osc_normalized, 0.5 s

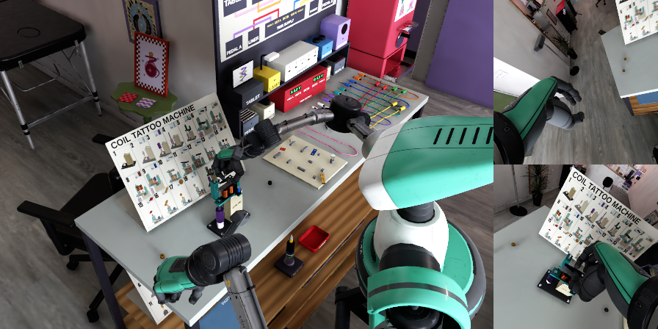R 507 -210 1074, 9 18 -98, 91 -42 1, 1, tips 17 35 106, 19 57 107, 6 44 66, -10 42 58, -21 41 53. L 470 254 1197, 0 0 -100, -98 18 0, 21, tips 15 -29 124, 24 -65 125, 6 -65 126, -10 -40 66, -21 -40 59. Base. Camera 246 713 1950, 16 -75 -65, -98 -21 0

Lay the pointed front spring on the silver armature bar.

[0.000, 0.005, -0.010, 0.073, -0.036, -0.045, 1.00, 0.000, 0.000, 0.000, 0.000, 0.000, 0.000, 0.000, 0.000, 0.000, 0.000, 0.000, 0.000, 0.000, 0.000, 0.000, 0.000, 0.000, 0.000, 0.000, 0.000, 0.000, 0.55, 0.000, 0.000, 0.000, 0.000, 0.000, 0.000, 0.000, 0.000, 0.000, 0.000, 0.000, 0.000, 0.000, 0.000, 0.000, 0.000, 0.000, 0.000]
